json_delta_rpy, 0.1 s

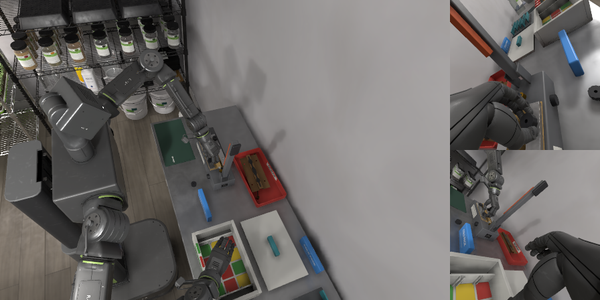R 365 -341 1041, 31 33 -89, 61 65 45, 81, tips 13 -11 103, 18 89 104, 3 89 105, -11 90 102, -24 88 86. L 486 91 935, 0 1 -100, -48 88 1, 16, tips 13 -26 103, 20 -54 105, 5 -55 104, -9 -35 47, -18 -35 42. Base. Camera 232 -575 1978, 26 54 -80, 93 -35 7

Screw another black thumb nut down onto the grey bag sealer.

{"right": {"position": {"x": 0.0, "y": 0.4, "z": 0.1}}, "left": {"position": {"x": 0.9, "y": 0.5, "z": -0.9}, "rotation": {"roll": -0.1, "pitch": 0.0, "yaw": -7.5}, "grip": 0.01}}
